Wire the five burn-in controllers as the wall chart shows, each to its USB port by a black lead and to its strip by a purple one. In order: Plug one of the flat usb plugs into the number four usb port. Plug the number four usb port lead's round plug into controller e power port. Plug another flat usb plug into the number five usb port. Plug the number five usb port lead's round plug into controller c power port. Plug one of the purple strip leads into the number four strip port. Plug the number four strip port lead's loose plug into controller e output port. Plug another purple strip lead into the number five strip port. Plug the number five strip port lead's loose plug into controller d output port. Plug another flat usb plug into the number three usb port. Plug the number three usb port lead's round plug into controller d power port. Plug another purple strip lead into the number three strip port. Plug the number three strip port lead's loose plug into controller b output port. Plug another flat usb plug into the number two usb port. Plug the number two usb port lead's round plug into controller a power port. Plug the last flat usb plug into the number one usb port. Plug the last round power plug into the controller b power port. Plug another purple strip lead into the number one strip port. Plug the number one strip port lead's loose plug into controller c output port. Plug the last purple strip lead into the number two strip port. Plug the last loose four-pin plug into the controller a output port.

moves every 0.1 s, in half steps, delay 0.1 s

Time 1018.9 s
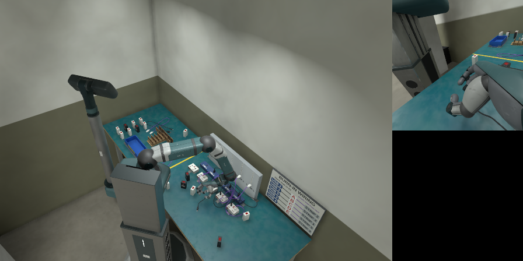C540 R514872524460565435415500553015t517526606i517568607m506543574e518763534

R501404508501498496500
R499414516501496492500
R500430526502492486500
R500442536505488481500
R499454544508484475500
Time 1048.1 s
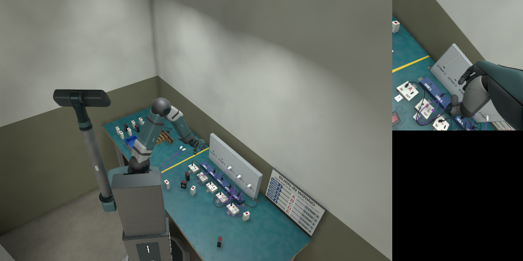C540 R511835586502600501575498567019t517524606i517570608m506544575e458706535

R508496489501510506500
R505498495502504502500
R502500498500502500500
hold
hold
R500500500500500500500 B500500501
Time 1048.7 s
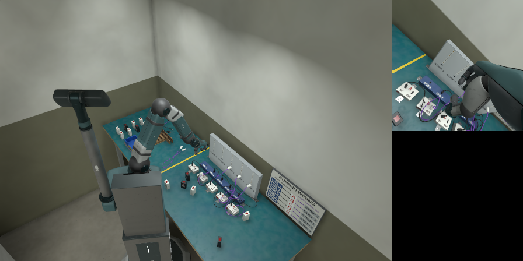C540 R512834585499600501578500563019t517524606i517570608m506544575e459706534

B495500509
B487500523
R498498498 B478499538
B470499551
B464498560
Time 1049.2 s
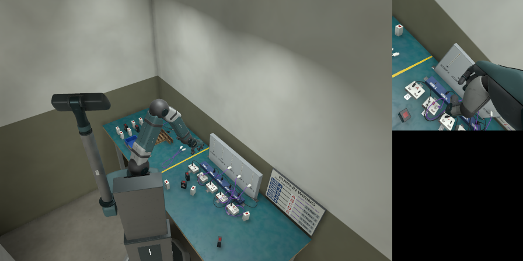C540 R502834585499600501571500571019t517524606i517570608m506544575e455706529

B461498566
R498500500 B460498570
B461498568
B465498563
B471499552
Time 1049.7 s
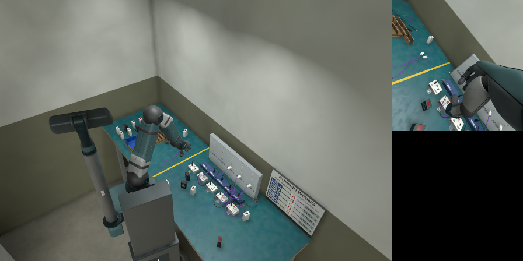C540 R482834580498600501551500586019t517524606i517570608m506544575e450706515

B478499538
R502502502 B487500522
B498500509
B510500502
B521500502
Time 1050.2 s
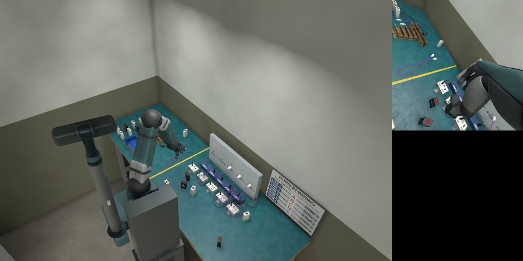C540 R477834579498600501545500589019t517524606i517570608m506544575e449706512

B532500503
B542500503
R500500502 B551500503
B558501502
B563501501
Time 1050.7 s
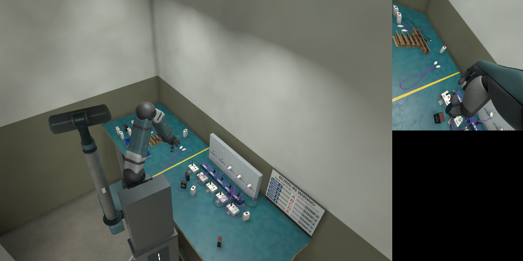C540 R465834599498600501545500589019t517524606i517570608m506544575e437706531

B568500498
B569500497
B569500499
B566500499
B562500498
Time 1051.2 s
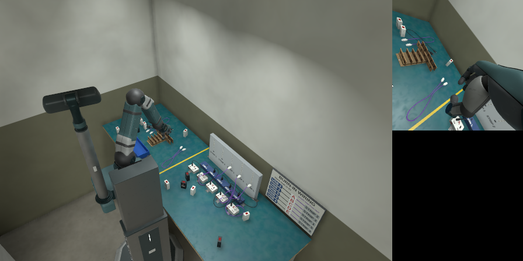C540 R447834630499600501545500589019t517524606i517570608m506544575e419706562

B556500499
B549500499
B539500499
B528500499
B517500500
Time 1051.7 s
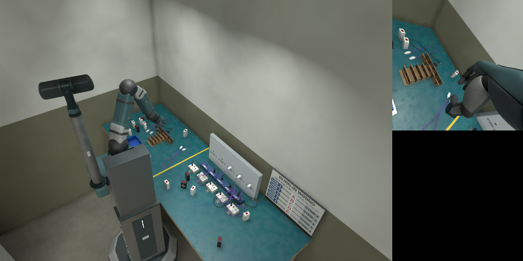C540 R436835650499600501546500589019t517524606i517570608m506544575e408706582

B508500498
B507500487
B513500469
R502502502 B522499451
B528499439
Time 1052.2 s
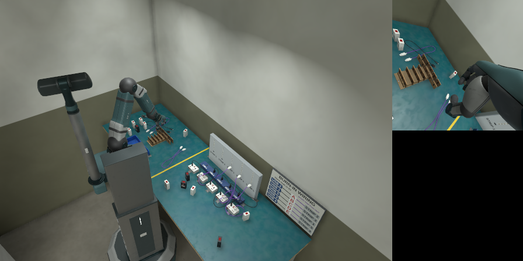C540 R442834652499600501552500585019t517524606i517570608m506544575e408706587

B531498435
B529499438
B525499447
R500498498 B518499461
B510500479
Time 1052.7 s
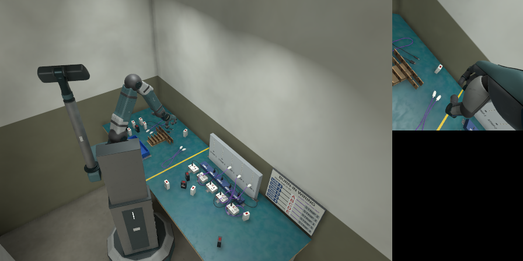C540 R459835653499600501569500573019t517524606i517570608m506544575e413706596

hold
R498498498
hold
hold
hold
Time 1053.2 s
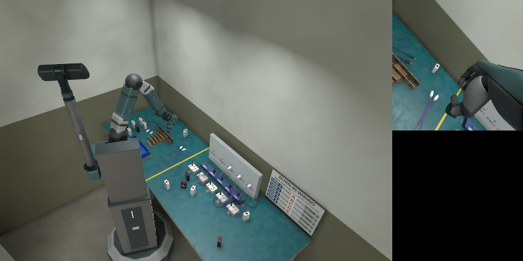C540 R460834653499600501569500572019t517524606i517570608m506544575e413706597

hold
R501506508500498500500t500502500i500498500
R502514523t500503500i501497499m500500499
R507524544500494500500t500501500i500499500
R508536560500492500500t500505499i501495498m501500498
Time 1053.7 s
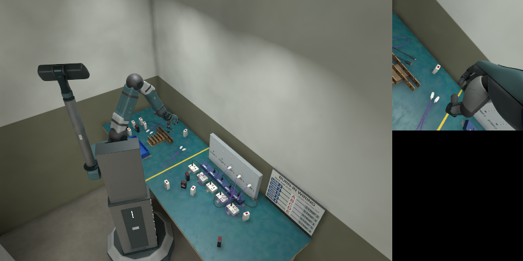C540 R461837658499600501568500574016t517526606i517568607m506544574e416708601

R508546576500490500500t500499500i500500501m500500501
R503552590500488500500t500499501m500500501
R500552595500488500500t500498501
R498552597502488500500
R494552596502488498500
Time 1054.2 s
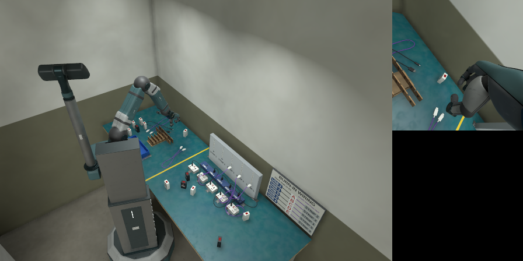C540 R462850680498600500560501580016t517526606i517568608m506544574e422722617

R490554596502488498500
R488552597502488500500
R484552597502490500500
R482550596502490500500
R478550594502488498500
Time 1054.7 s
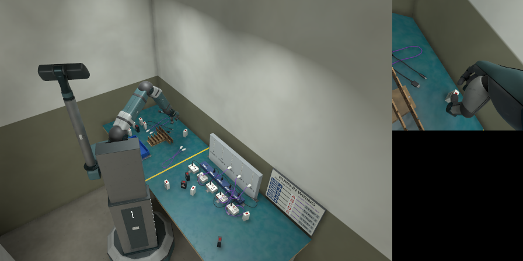C540 R459864705498600500551501586016t517526606i517568608m506544574e423741632

R477552589502488498500
R476556581502490500500
R481562564502494500500
R485566542502496500500
R492572523
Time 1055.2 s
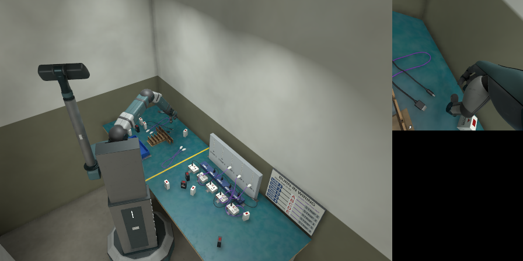C540 R455880724498600500545501589016t517526606i517568608m506544574e421762641

R496576510502498498500
R498572502
R498560500
R500542500
R500528500
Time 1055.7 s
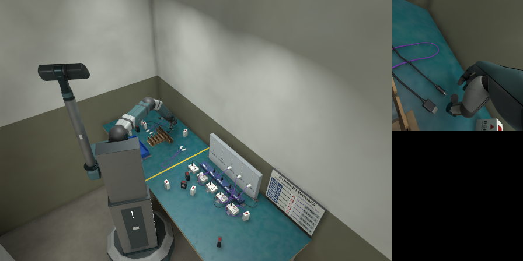C540 R454896725498600500544500590016t517526606i517568608m506544574e421778643

R500514500
hold
hold
R500504500498496498500
R500508502497490493500
R499514504496484489500
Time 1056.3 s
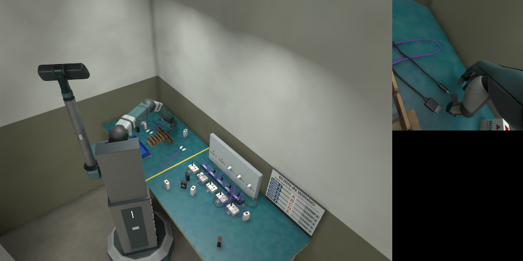C540 R454898725500600500542500591016t517526606i517568608m506544574e421781643

R501518506496478485500
R501522506496480485500
R499522504496484489500
R498522502497490493500
R498520502
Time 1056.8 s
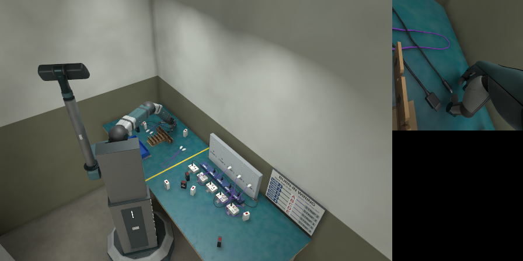C540 R455903726510599497528500596016t517526606i517568608m506544574e420787643

R494516501500498498500
R486510502500498500500
R479506503500496500500
R477504502
R481504503500498500500
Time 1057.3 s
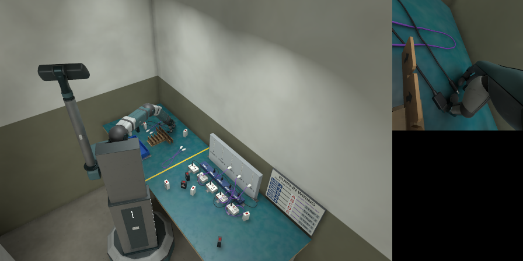C540 R452906727512599497524500597015t517525606i517568607m506544574e418789644

R488504502500498500500
R492504501i499501501
hold
Ri499502501
hold
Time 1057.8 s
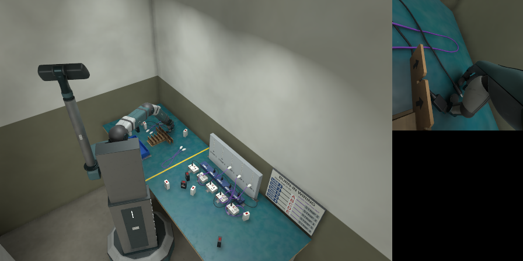C540 R450906727512599498523499597016t517525606i517568607m506544574e417789644

hold
Rt501505500i501496501
hold
Ri501495500
Ri500495500
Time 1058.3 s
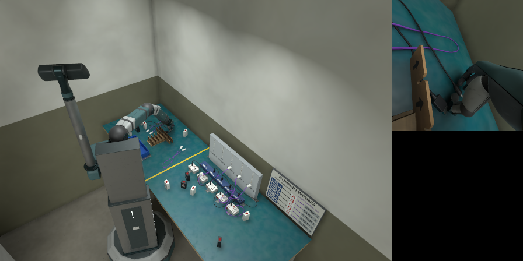C540 R449906728512599498523499597010t517529607i518565608m506544574e417789644

Rt500501500i500495500
Ri500496501
Rt500496500i501496501
Ri501496501
Rt500497500i501495500
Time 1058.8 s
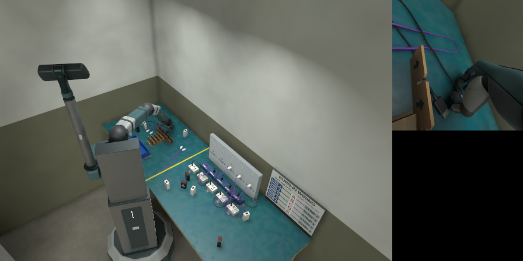C540 R449906728512599498523499597008t517529606i519560608m506544574e417789644

Ri500495500
Ri500495500
Ri500496500
Ri500498500
Rt500503499i500499499m500500499
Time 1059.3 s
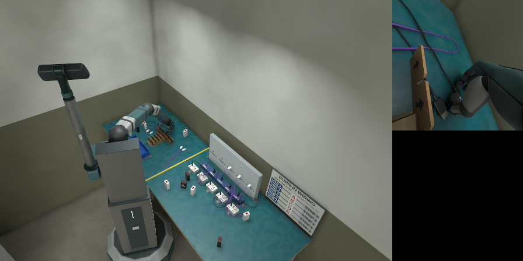C540 R449906728512599498523499597007t517527606i519554607m506544574e417789644

Rt500505498i500497498m500500497
Rt501507498i501496498
Rm500500497
Ri501495499m500500497
Rm500500497
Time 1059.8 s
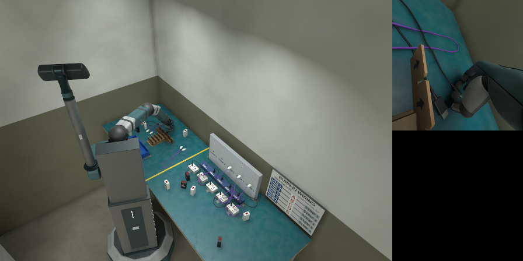C540 R449906727512599498523499597001t518533606i519553607m506544571e417789644

Rm500500497
Rm500500497
hold
Rm500500497
hold
R500502498
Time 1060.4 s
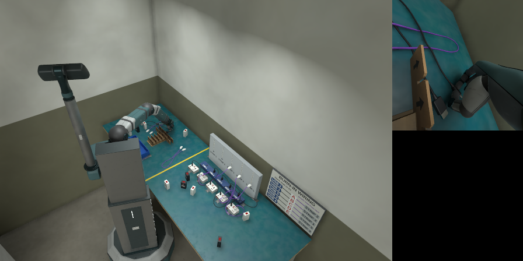C540 R449906728512599498523499597001t518533606i519553607m506544565e417789644

R500496498m500501498
R500488498
R500478500i501494497
R500474500t499500499i500496497
R500470500t499499499i500497498m500500501
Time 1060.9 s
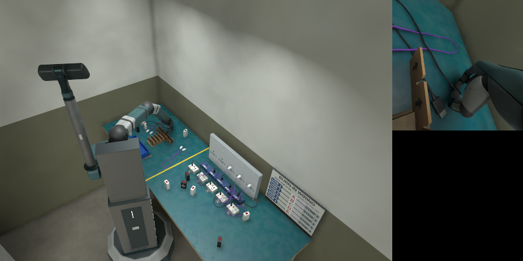C540 R449903727512599498523499597002t518533606i520553608m506545563e418785645

R500476500m500500502
R502486500m500499503
hold
hold
hold
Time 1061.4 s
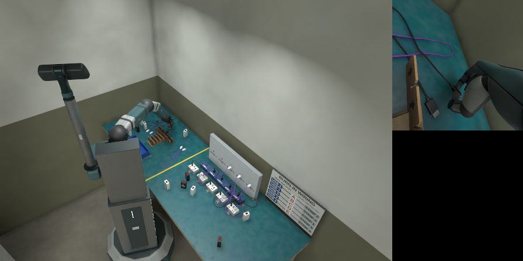C540 R450899727512599498523500597003t517531606i519553607m506544566e418781645

hold
hold
R500488500t501502499i501497498m500500501
R500472500t501504499i501494497
R500450500t501506498i502492496m500501499
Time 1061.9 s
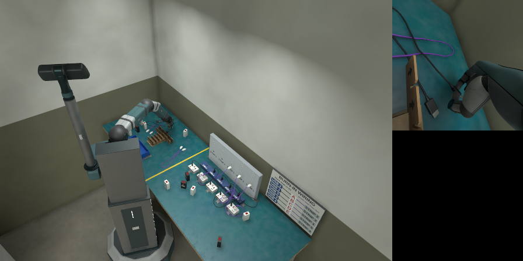C540 R450897727512599498523500597002t518531606i519553607m506544566e418779645

R498430500m500501498
R498410502t500507497i501490494
R495398505500498500500m500500498
R488396512t502508495i498489492
R481398519502496498500t502510494i502486490
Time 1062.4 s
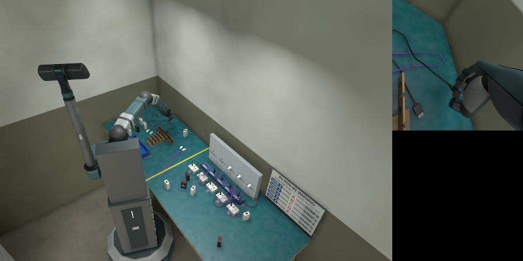C540 R449876728512599498522499597000t517534607i519553609m506545564e416759643

R471402526505494497500t502512493i504485489
R465406531507492497500t501510494i503485489m500501499
R460406536507492497500t501506496i502489492
R457406538509492497500t500505497i502490493
R455408537509490497500
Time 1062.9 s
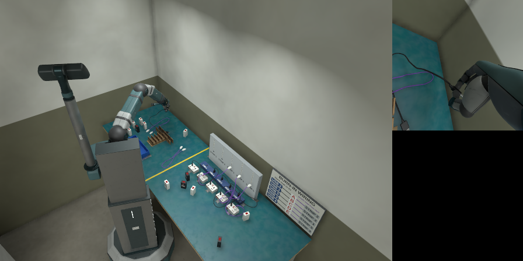C540 R441851736515599505516493598000t518534607i519553608m506545563e409744639

R456408535509490497500
R456406533509492497500
R459404530509492497500
R464402524509494497500
R472400520509494497500
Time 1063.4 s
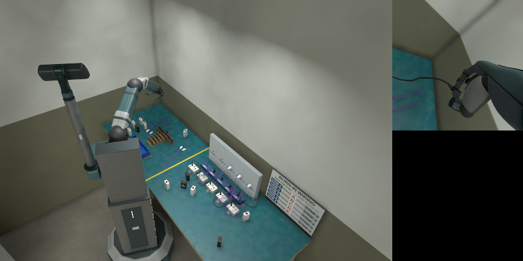C540 R430826745517598514508485599000t518534607i520553609m506545563e403733635

R482398509509496497500
R491392505509498497500
R496392499509500497500
R498392500509500497500
R498392500509500497500
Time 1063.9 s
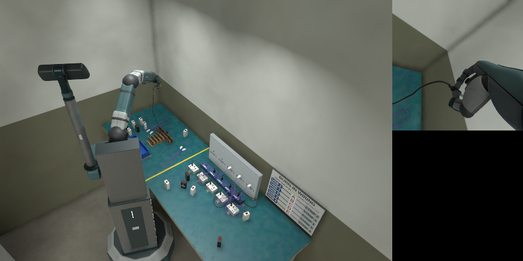C540 R427798747519596522505477597000t517534607i520553609m506545563e400721626

R498390500509500497500
R500392498509500497500
R500396498509500497500t502504497
R500404500506500499500
R500410500504500499500
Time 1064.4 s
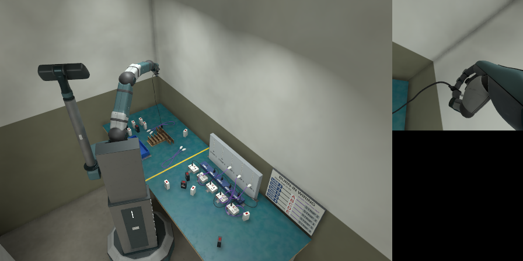C540 R427770747521593529504469595000t518534607i520553608m506545563e398714619

R500418500
R500424500
R500434500
R500446500
R500460500
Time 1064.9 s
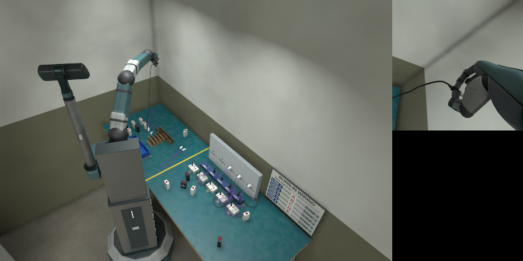C540 R427750747521593531504468595000t518534607i520553608m506545563e397713617

R500474500
R500488500t501504498i501489492
hold
hold
hold
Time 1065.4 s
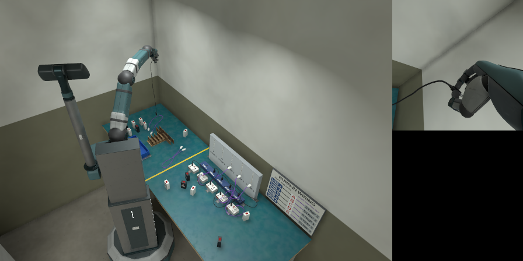C540 R427746747521593531504468595001t519534607i519553608m506545563e398713618

hold
hold
hold
hold
hold
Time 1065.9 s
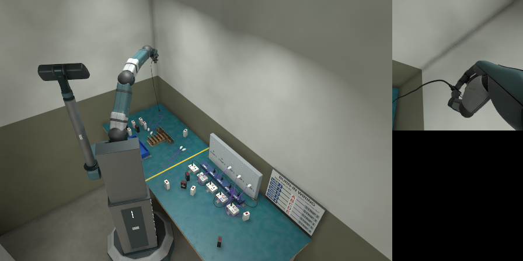C540 R427746747521593531504468595001t519534607i519553608m506545562e398713618

hold
hold
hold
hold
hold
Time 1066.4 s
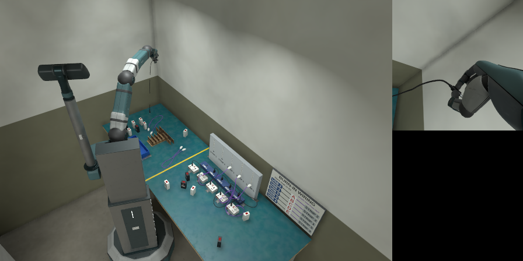C540 R427746747521593531504468595001t519534607i519553608m506545562e398713618

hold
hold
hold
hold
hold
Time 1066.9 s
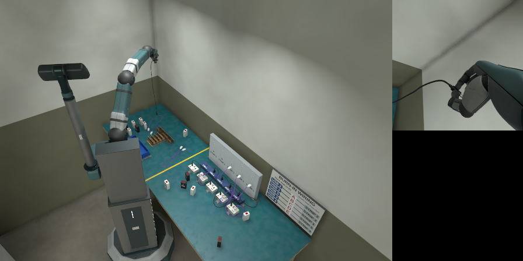C540 R427746747521593531504468595001t519534607i519553608m506545562e398713618

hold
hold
Rt499504498
hold
hold
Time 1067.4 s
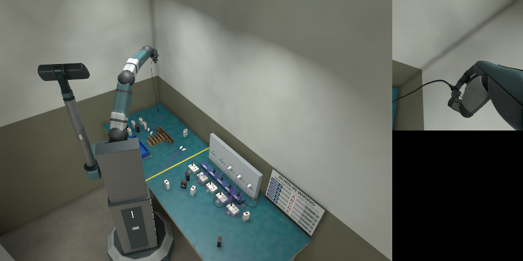C540 R427746747521593531504468595001t519533607i519553608m506545562e398713618

hold
hold
hold
hold
hold
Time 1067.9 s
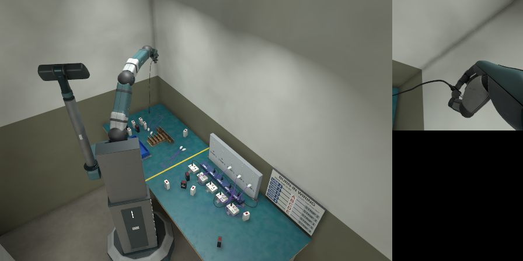C540 R427746747521593531504468595001t518533607i519553608m506545562e398713618

hold
hold
hold
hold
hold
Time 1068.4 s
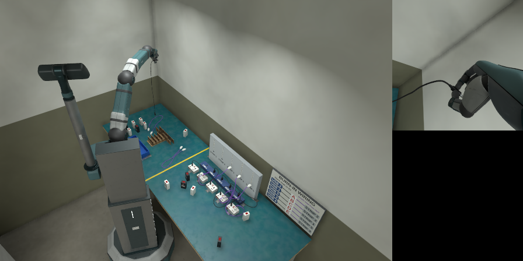C540 R427746747521593531504468595001t518533607i519553608m506545562e398713618

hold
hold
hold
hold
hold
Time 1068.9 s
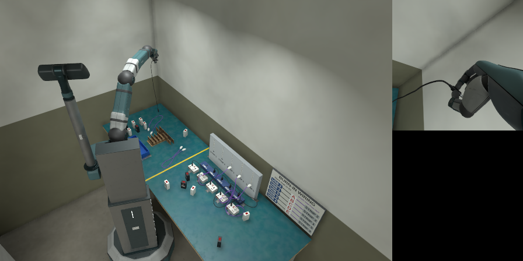C540 R427746747521593531504468595001t518533607i519553608m506545562e398713618

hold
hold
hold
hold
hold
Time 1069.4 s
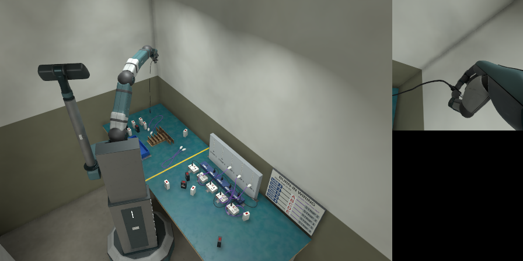C540 R427746747521593531504468595001t518533607i519553608m506545562e398713618

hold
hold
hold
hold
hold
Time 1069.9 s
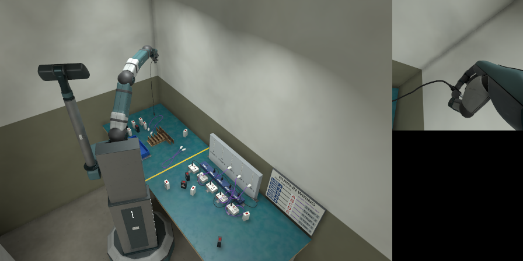C540 R427746747521593531504468595001t518533607i519553608m506545562e398713618

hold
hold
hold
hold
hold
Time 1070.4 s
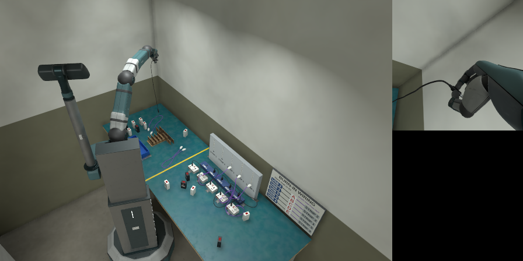C540 R427746747521593531504468595001t518533607i519553608m506545562e398713618

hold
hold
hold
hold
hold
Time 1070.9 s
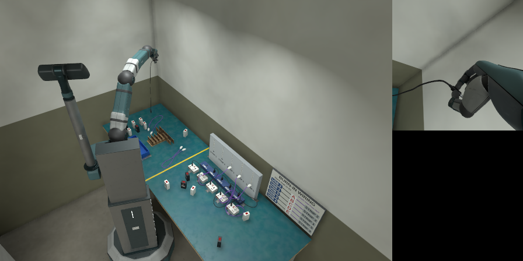C540 R427746747521593531504468595001t518533607i519553608m506545562e398713618

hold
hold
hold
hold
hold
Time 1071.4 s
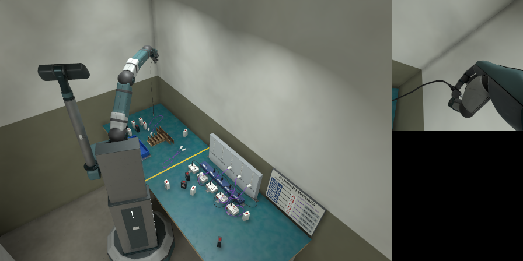C540 R427746747521593531504468595001t518533607i519553608m506545562e398713618

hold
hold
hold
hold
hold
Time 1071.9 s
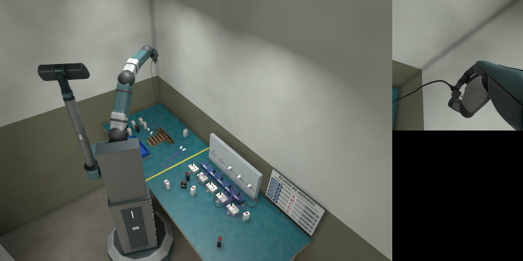C540 R427746747521593531504468595001t518533607i519553608m506545562e398713618

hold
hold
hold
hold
Rt499504498i503489491
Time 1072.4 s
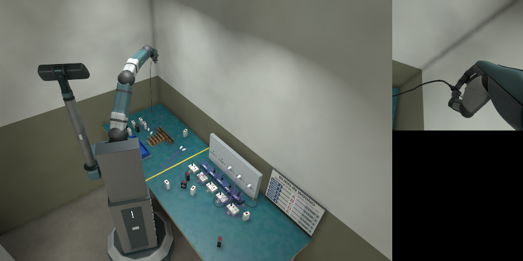C540 R427746747521593531504468595001t518533607i519553608m506545562e398713618

hold
hold
hold
hold
hold
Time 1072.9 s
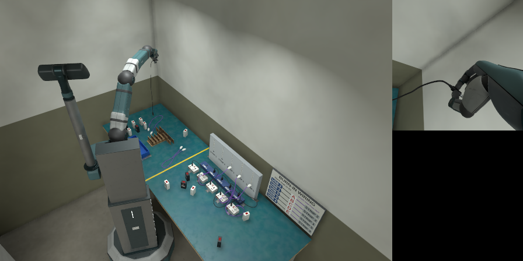C540 R427746747521593531504468595001t518533607i519553608m506545562e398713618

hold
hold
hold
hold
hold
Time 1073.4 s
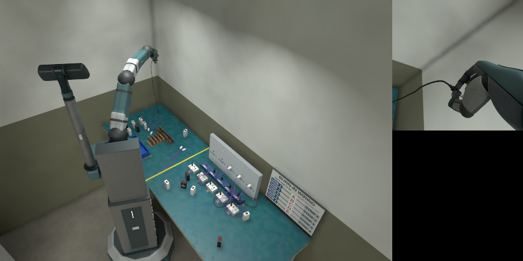C540 R427746747521593531504468595001t518533607i519553608m506545562e398713618

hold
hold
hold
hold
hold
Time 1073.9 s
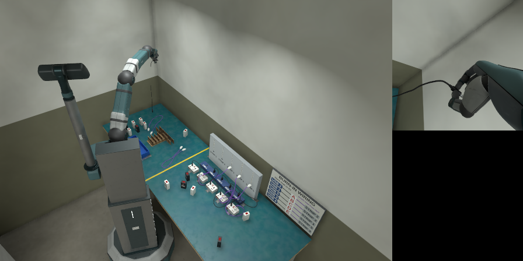C540 R427746747521593531504468595001t518533607i519553608m506545562e398713618

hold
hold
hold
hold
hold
